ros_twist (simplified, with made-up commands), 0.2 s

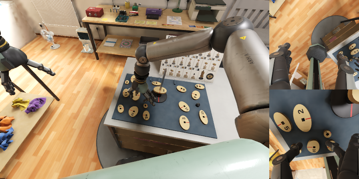R 485 -109 85, -8 7 -99, -50 -86 -3, 65, tips 0 -42 144, 23 101 131, 0 40 146, -23 102 129. L 496 345 333, 1 1 -100, 40 -91 0, 126, tips 0 76 145, 23 -74 147, 0 -74 147, -23 -74 147. Base. Camera 99 -12 684, 60 -11 -79, -19 -98 0

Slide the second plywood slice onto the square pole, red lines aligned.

right_twist: {linear: {x: 0.214, y: 0.008, z: -0.030}, angular: {x: -0.07, y: 0.07, z: 0.46}}
right_gripper: {position: 0.066}
right_thumb: {thumb_x: 0.000, thumb_y: 0.000, thumb_z: 0.000}
right_index: {index_x: 0.000, index_y: 0.000, index_z: 0.000}
right_middle: {middle_x: 0.000, middle_y: 0.000, middle_z: 0.000}
right_ring: {ring_x: 0.000, ring_y: 0.000, ring_z: 0.000}
left_twist: {linear: {x: -0.001, y: 0.002, z: 0.000}, angular: {x: 0.00, y: 0.00, z: 0.00}}
left_gripper: {position: 0.126}
left_thumb: {thumb_x: 0.000, thumb_y: 0.000, thumb_z: 0.000}
left_index: {index_x: 0.000, index_y: 0.000, index_z: 0.000}
left_middle: {middle_x: 0.000, middle_y: 0.000, middle_z: 0.000}
left_ring: {ring_x: 0.000, ring_y: 0.000, ring_z: 0.000}
cmd_vel: {linear: {x: 0.000, y: 0.000}, angular: {z: 0.00}}
